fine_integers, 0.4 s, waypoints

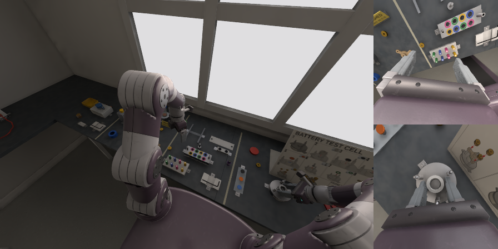R 412 -354 43, 20 39 -90, 88 -48 -1, 46. L 392 259 222, -1 0 -100, -54 -84 0, 94. Base. Camera 13 32 794, 60 28 -75, 42 -91 0
41178,-35357,4263,-24516,-14458,-5624,4641,39159,25882,22176,30119,-8916,-123,9400,0,0,0

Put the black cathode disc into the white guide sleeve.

41166,-35369,6045,-24509,-14468,-5624,4641,39167,25872,22179,30121,-8916,-122,9400,2,-1,2
